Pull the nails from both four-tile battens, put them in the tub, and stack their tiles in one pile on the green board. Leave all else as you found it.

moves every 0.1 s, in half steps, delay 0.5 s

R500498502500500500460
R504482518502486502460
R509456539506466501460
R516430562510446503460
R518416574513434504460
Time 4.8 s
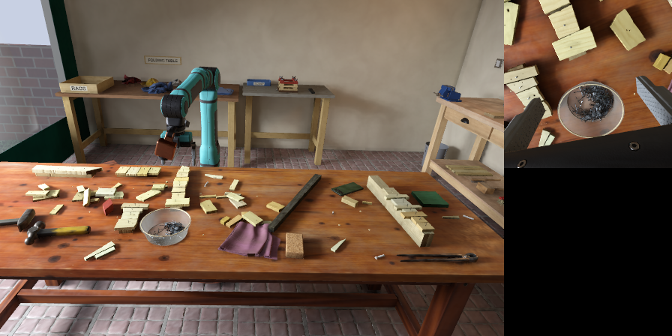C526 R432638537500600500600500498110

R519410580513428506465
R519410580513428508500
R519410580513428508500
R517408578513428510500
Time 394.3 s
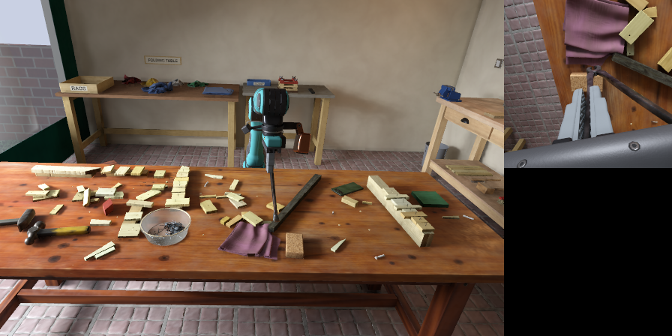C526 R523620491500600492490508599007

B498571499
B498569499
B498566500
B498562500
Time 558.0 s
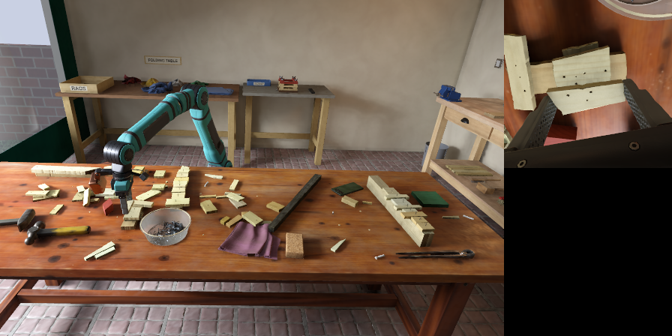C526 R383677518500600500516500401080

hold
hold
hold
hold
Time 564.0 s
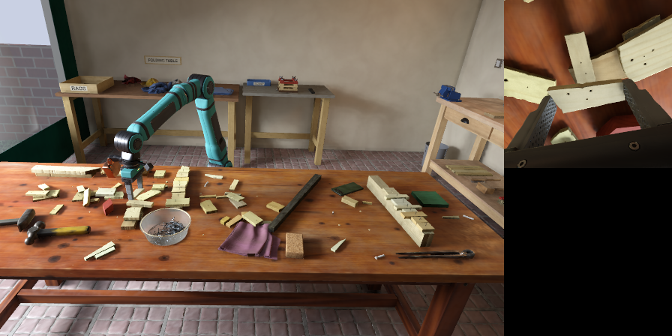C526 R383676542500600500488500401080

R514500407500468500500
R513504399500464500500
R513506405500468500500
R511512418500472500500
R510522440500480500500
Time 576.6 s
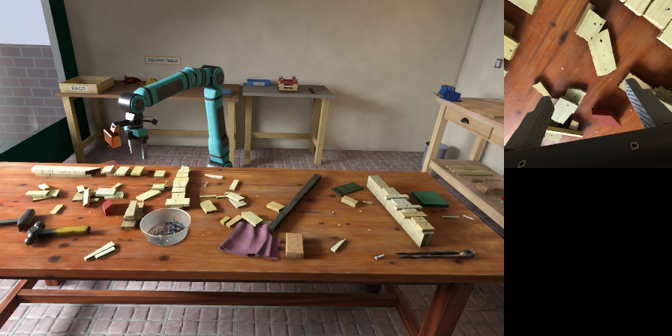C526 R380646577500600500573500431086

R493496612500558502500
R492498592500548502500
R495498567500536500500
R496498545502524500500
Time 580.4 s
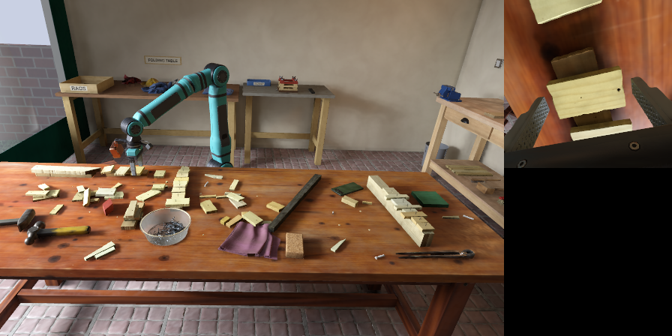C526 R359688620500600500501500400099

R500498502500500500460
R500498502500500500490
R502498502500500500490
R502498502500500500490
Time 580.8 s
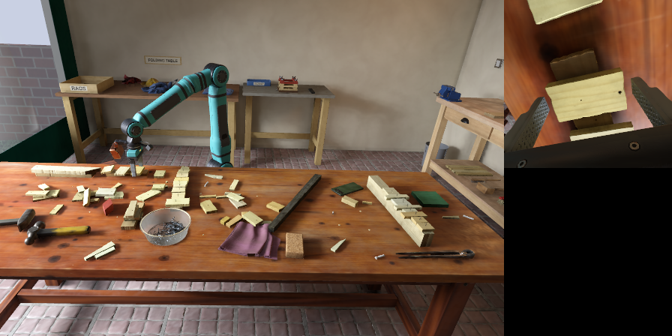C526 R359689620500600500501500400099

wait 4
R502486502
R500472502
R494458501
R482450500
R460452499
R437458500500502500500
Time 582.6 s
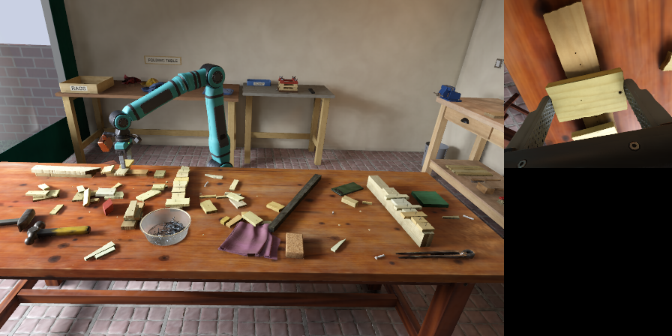C526 R342679620501600500499500400081

hold
hold
hold
R520508501
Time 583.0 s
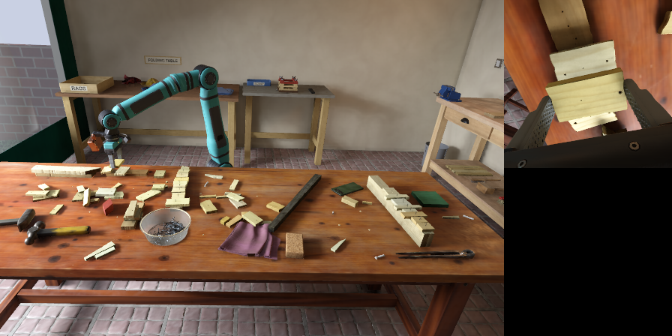C526 R333679620500600500499500400081

R538518501
R548528500
R542530500
R528528500
R516524502
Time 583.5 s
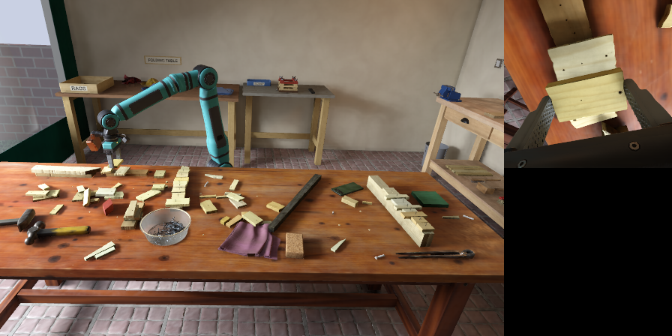C526 R332679620500600500498500400081

R508518501
R504512501
hold
hold
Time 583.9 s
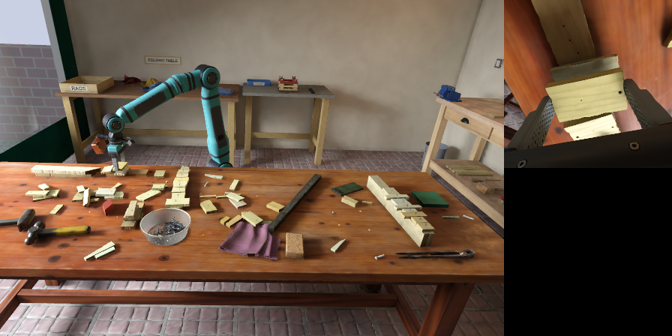C526 R338684620500600500498500400081

R502502502500500498500
hold
hold
hold
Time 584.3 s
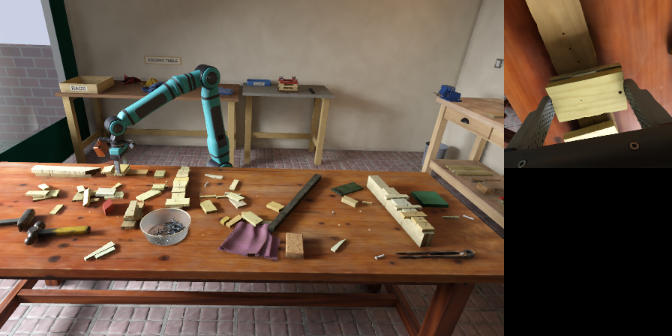C526 R339687619500600500498500400081

R502498502500500500500
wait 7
R502498502500500500515
hold
hold
hold
R500472502
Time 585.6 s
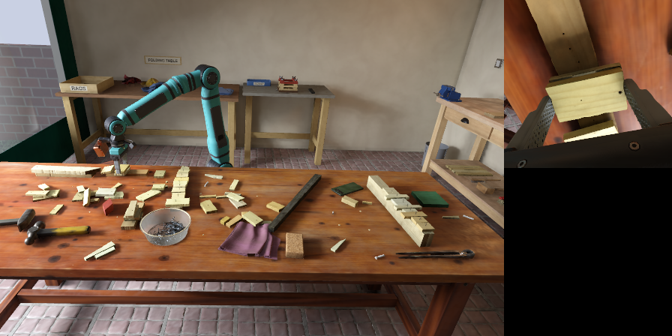C526 R339687619500600500498500400081

R494450503
R476436505498496500500
R455438508498492500500
R427450510500488500500
R407464513500486500500
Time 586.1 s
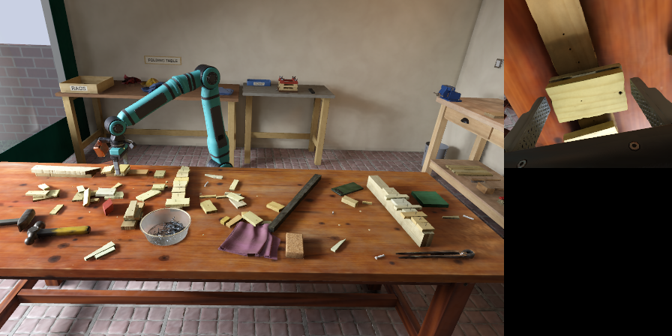C526 R340686619500600500498500400096

R401478513500486500500
R407488513500486500500
R427494512500488500500
R449496509
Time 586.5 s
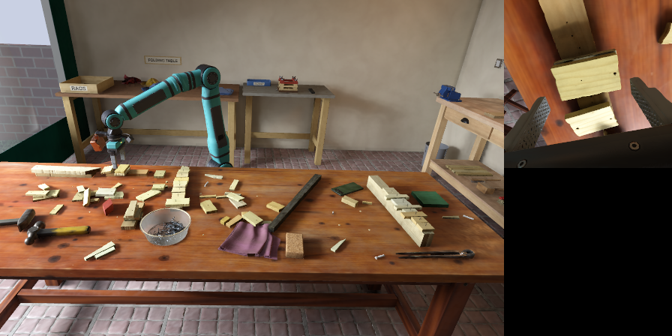C526 R336678620500600499501499400096

R471496506
hold
R496498503
hold
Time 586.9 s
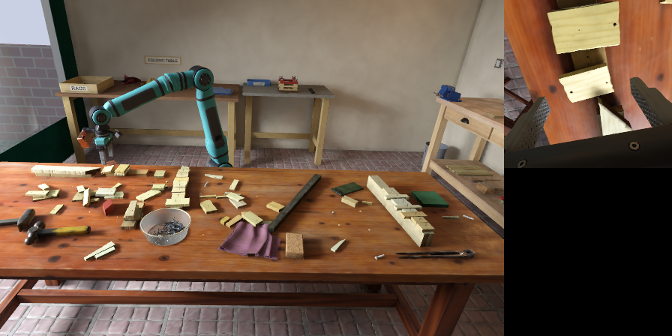C526 R319675622501600500509500400096

hold
R510524501501498492496
R520548501502498484500
R524566501503498479500
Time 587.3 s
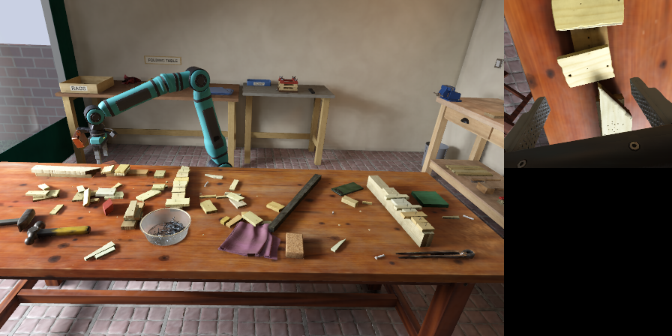C526 R315675622501600500511500401096

R523564503502498484500
R518552502502498488500
R512540502
R508526503
R504516501
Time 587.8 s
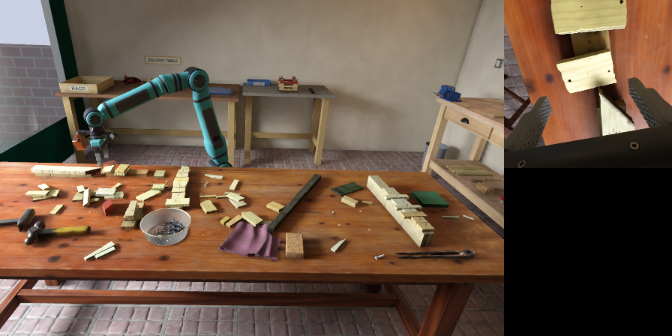C526 R317679622505600500511500401092

R502508502
hold
hold
R502498502498500500460
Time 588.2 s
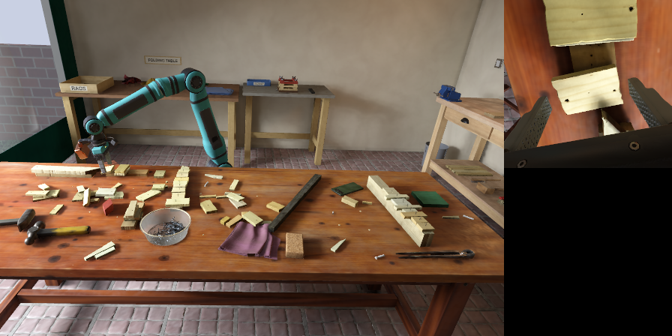C526 R319688622512599502512500401092

R502496502498500500460
R502496502500500500460
R502496502500500500490
R502496502500500500490
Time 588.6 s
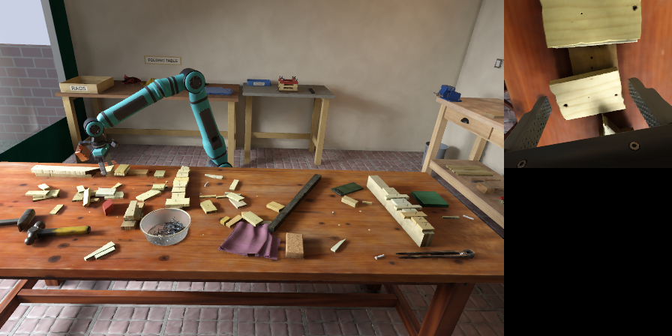C526 R319690622512599502512500401092

R500498502500500500490
hold
hold
hold
R502496502
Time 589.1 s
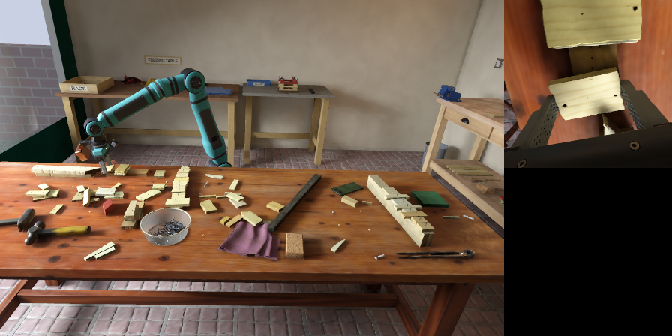C526 R320690622512599502512500401074

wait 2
R504482501500500502500
R506468501498502502500
R510450501499508508500
R514440500498514512500
R526438499498518516500
R540442495498520518500
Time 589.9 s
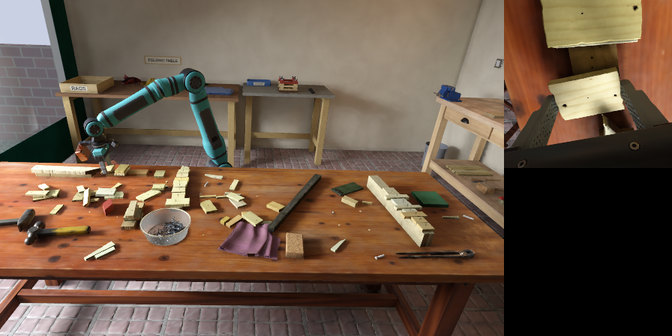C526 R319690622512599502512500401074

R553454491498516516500
R559468488500512512500
R553482489
R541492490
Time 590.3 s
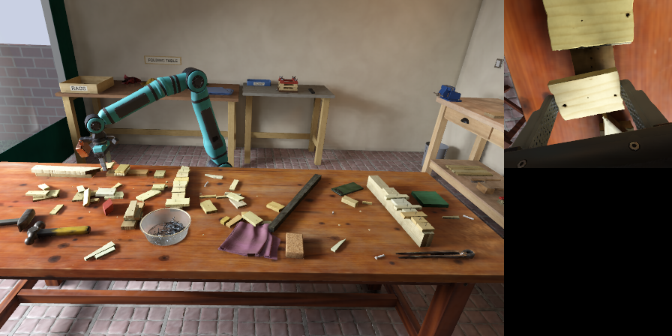C526 R320684622509600501509500400074

R525496495
hold
hold
hold
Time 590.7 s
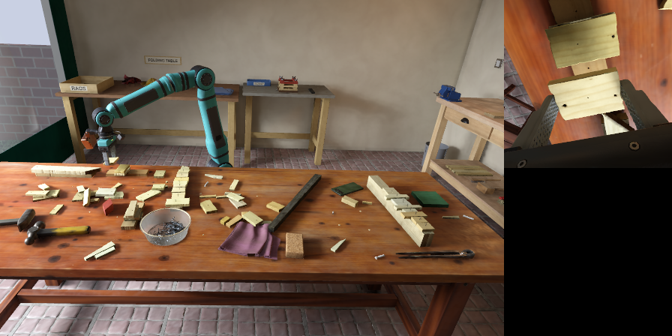C526 R327677621500600500500500400074

hold
R520508501
R536518501
R544528500
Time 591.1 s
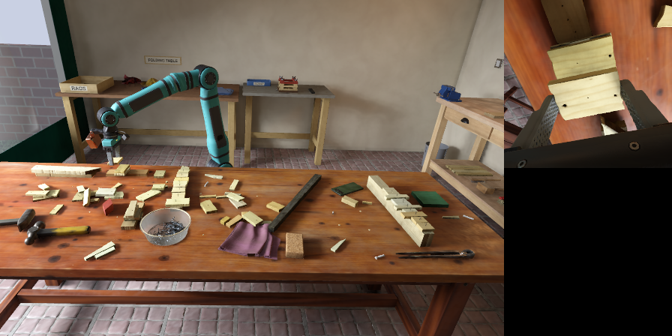C526 R332676620499600500498500400074

R540530501
R529530502500502498500
R516524502
R508518501
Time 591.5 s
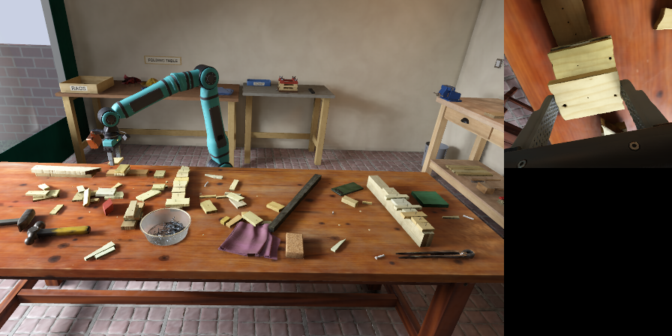C526 R333677620500600500499500400074

R504510501
R502506502
R502502502
hold
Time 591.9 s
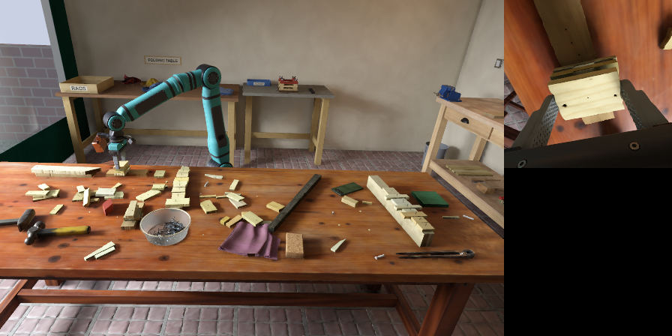C526 R339682619500600500498500400074

hold
R502498502
hold
hold
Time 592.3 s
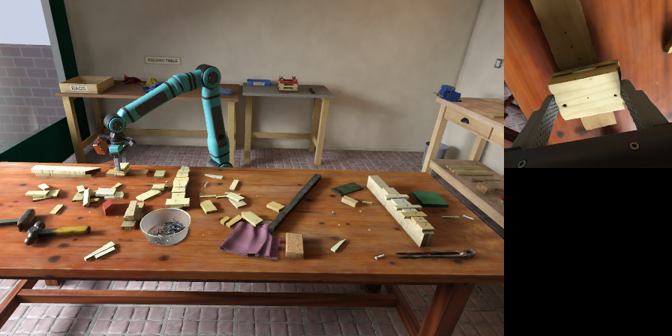C526 R339683620500600500498500400074

hold
R502498502
hold
hold
hold
R502498502500500500515
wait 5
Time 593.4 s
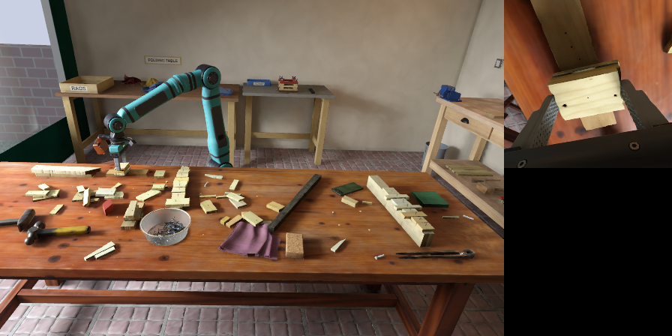C526 R340683620500600500498500400074

R510476501
R522456501498498500500
R551446503498496502500
R579450505498494502500
R614466507500494500500
R640480507500492500500
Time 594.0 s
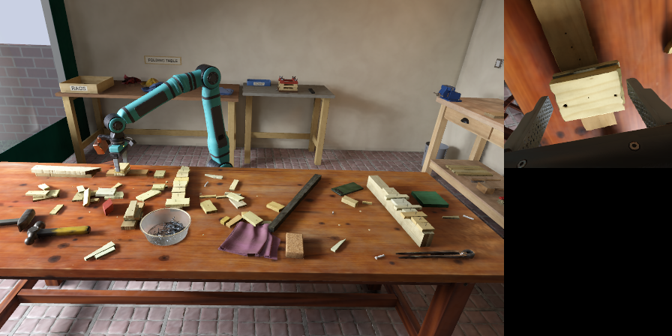C526 R340683620500600500498500400089

R654492507500492500500
R659498509500490500500
R642502509500492498500
R620504508500492498500
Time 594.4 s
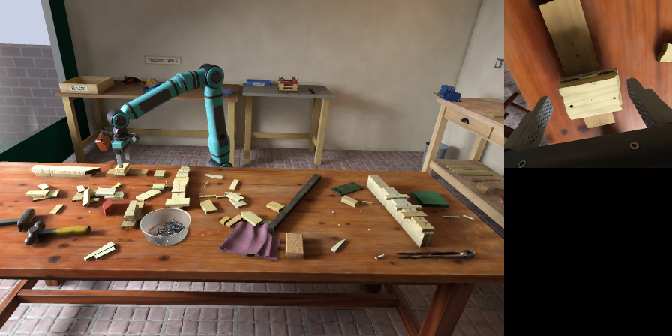C526 R345677620499600500499500400089

R583510505
R553512503
R527512502
hold
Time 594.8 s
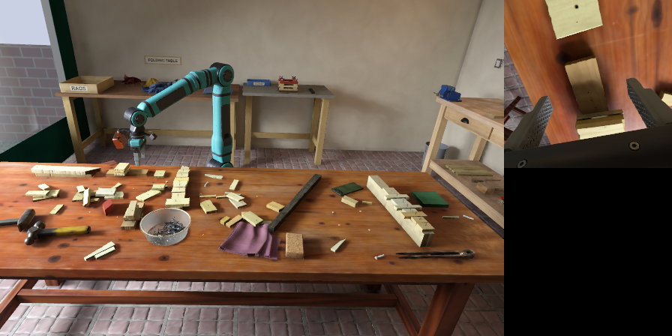C526 R370675621499600500504500400089

hold
hold
hold
hold
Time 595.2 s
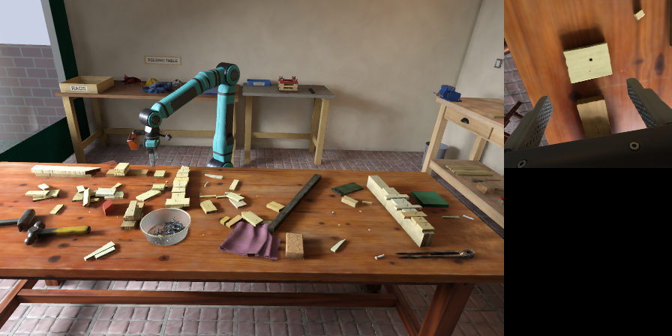C526 R383677621499600500507500400089

hold
R500500502
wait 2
R508526499500502500497
R514552496
R518570496
R514570496500502500500
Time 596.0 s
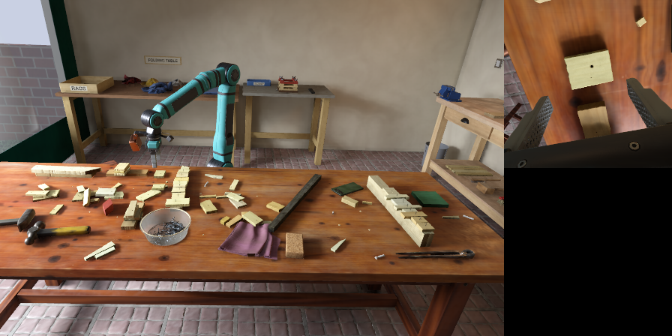C526 R384678621500600500507500400089

R510558501
R506544501
R504530501
R502518500
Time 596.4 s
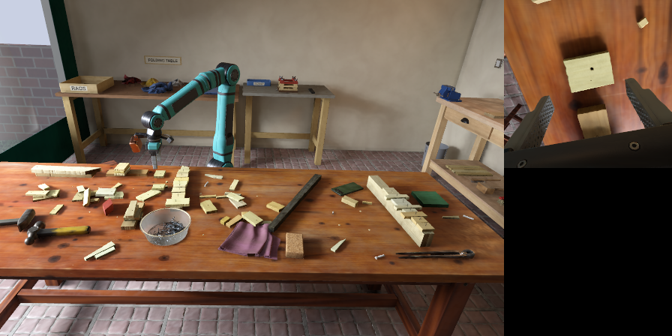C526 R385681621500600500507500400086

R502510500
hold
hold
R502498502500500500460
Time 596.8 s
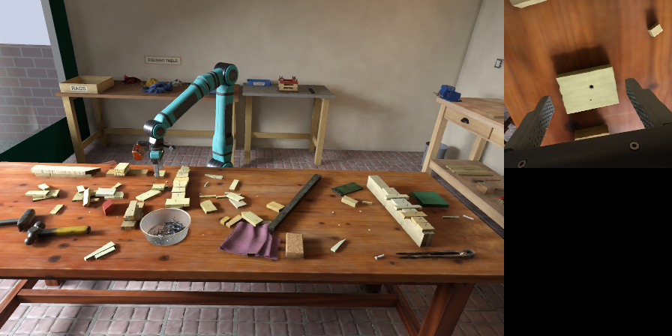C526 R387691621500600500506500400086

R500498502500500500460
R500498502500500500460
hold
hold
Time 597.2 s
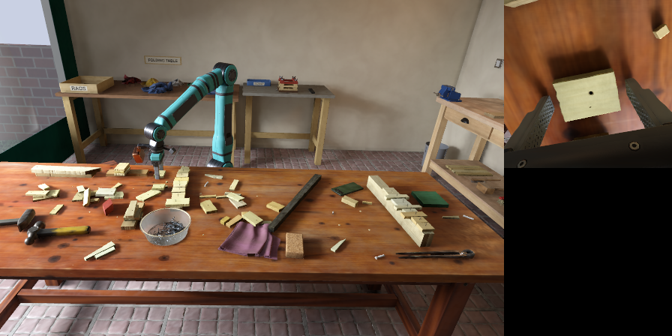C526 R387694620500600500506500400086

R502496502500500500460
R502496502500500500490
R502496502500500500490
R500498502498500500490
hold
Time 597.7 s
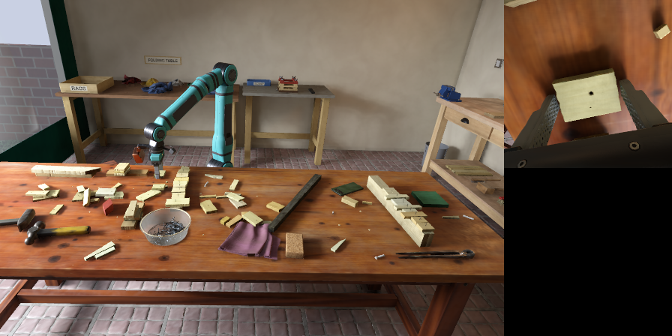C526 R387694620500600500506500400067

hold
R502498502
hold
hold
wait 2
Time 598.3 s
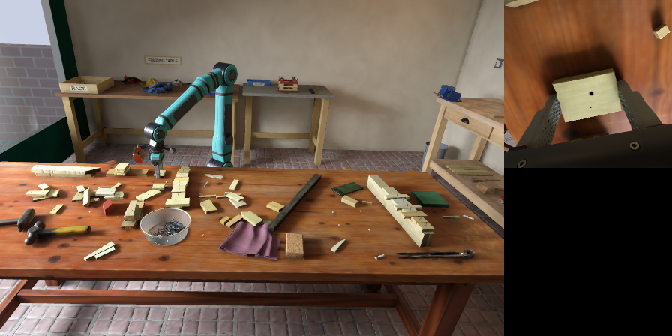C526 R387694620500600500506500400066

R500482502
R498464502
R492438501
R482420500
R460408499
R434408501502502500500
R401426501
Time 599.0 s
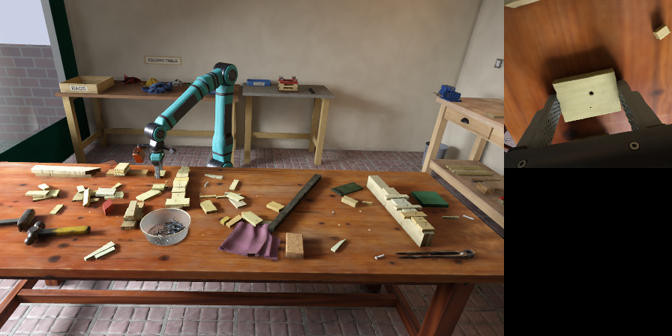C526 R387693620500600499506499400066

R377450500502504500500
R359472499500506500500
R349486500500508502500
R345494501500508502500
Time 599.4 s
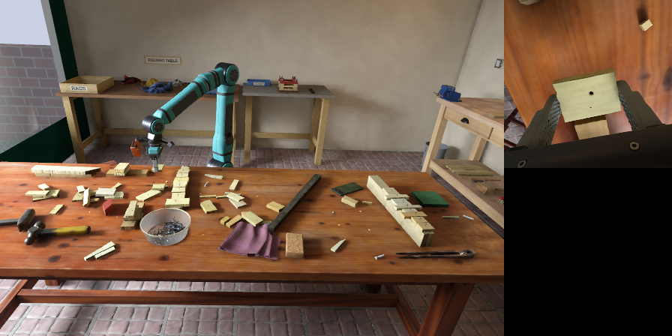C526 R383681620500600499506499400066

R349498500
R365498500500506502500
R387498501
R417498501500504502500
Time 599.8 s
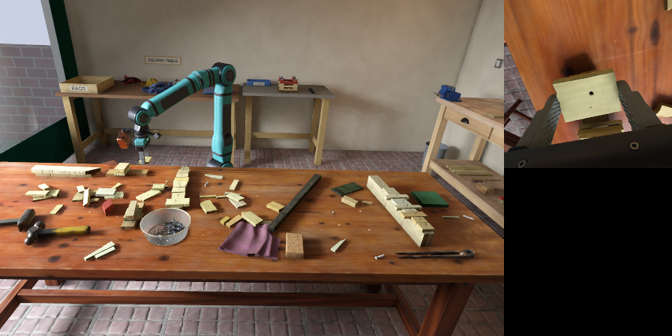C526 R367674620501600500504500400066

R444498502
hold
R486498502
hold
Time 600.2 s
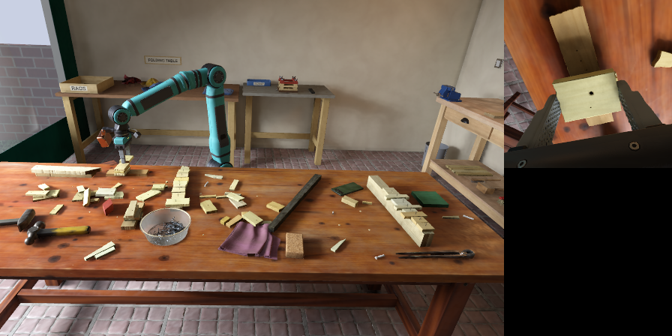C526 R342673620501600500500500400066

hold
hold
R520508501
R538520501
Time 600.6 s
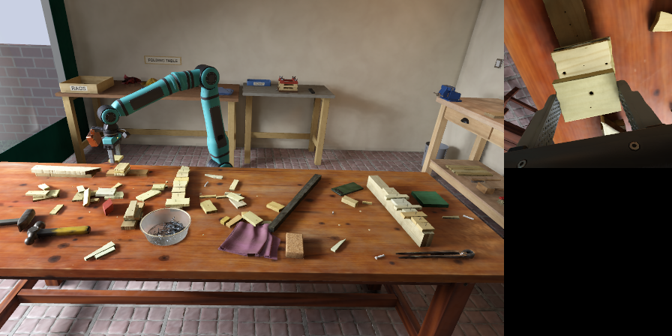C526 R332673620500600500498500400066

R547528502
R543532502
R528530500
R516526500
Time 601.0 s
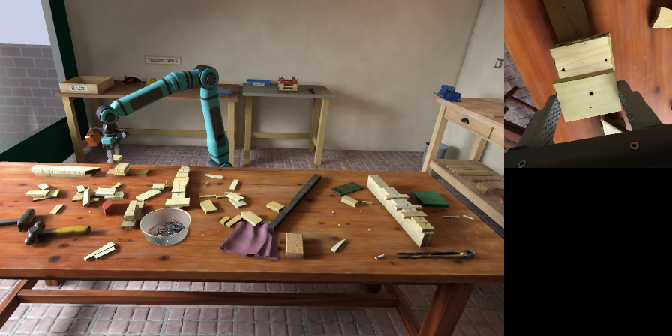C526 R332673620500600500498500400066

R508518501
R504512501
hold
hold
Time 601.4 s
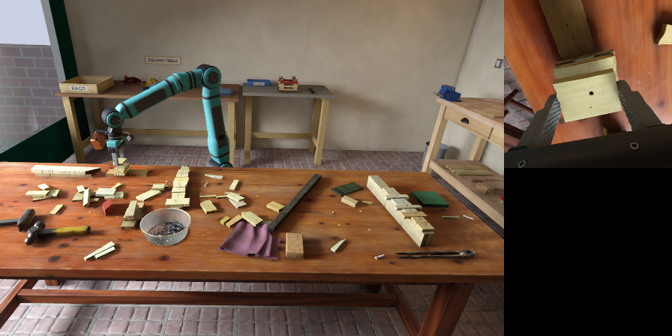C526 R338678620500600500498500400066

R502498502
hold
hold
R502500502
